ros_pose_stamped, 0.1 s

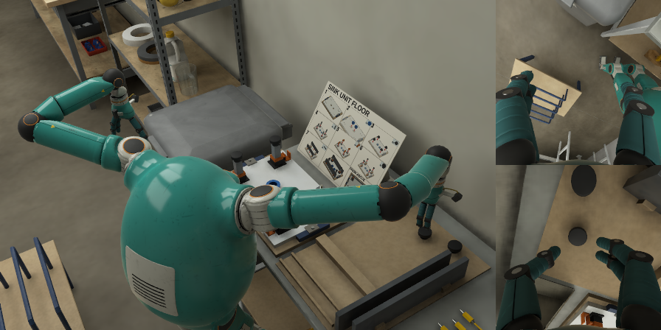R 423 -570 957, 0 -1 -100, -100 -2 0, 53, tips 0 -36 145, 12 35 147, -12 34 147. L 221 454 1075, 0 0 -100, 0 -100 0, 126, tips 0 75 145, 12 -74 147, -12 -74 147. Base. Camera -770 -807 2158, 61 46 -64, 54 -84 -9
right_pose: {position: {x: 0.4229, y: -0.5695, z: 0.9574}, orientation: {x: 0.714, y: -0.700, z: 0.002, w: 0.003}}
right_gripper: {position: 0.0533}
right_thumb: {thumb_x: 0.0000, thumb_y: -0.0359, thumb_z: 0.1452}
right_index: {index_x: 0.0115, index_y: 0.0345, index_z: 0.1465}
right_middle: {middle_x: -0.0115, middle_y: 0.0344, middle_z: 0.1466}
left_pose: {position: {x: 0.2210, y: 0.4538, z: 1.0752}, orientation: {x: 1.000, y: 0.000, z: 0.000, w: 0.000}}
left_gripper: {position: 0.1261}
left_thumb: {thumb_x: 0.0000, thumb_y: 0.0751, thumb_z: 0.1455}
left_index: {index_x: 0.0115, index_y: -0.0741, index_z: 0.1465}
left_middle: {middle_x: -0.0115, middle_y: -0.0741, middle_z: 0.1465}
base: {forward: 0.0000, left: 0.0000, turn_left: 0.000}

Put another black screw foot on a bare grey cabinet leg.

right_pose: {position: {x: 0.4226, y: -0.5686, z: 0.9364}, orientation: {x: 0.714, y: -0.700, z: 0.004, w: 0.003}}
right_gripper: {position: 0.0541}
right_thumb: {thumb_x: 0.0000, thumb_y: -0.0365, thumb_z: 0.1453}
right_index: {index_x: 0.0115, index_y: 0.0342, index_z: 0.1466}
right_middle: {middle_x: -0.0115, middle_y: 0.0340, middle_z: 0.1467}
left_pose: {position: {x: 0.2208, y: 0.4539, z: 1.0753}, orientation: {x: 1.000, y: 0.000, z: 0.000, w: 0.000}}
base: {forward: -0.0001, left: -0.0001, turn_left: 0.000}
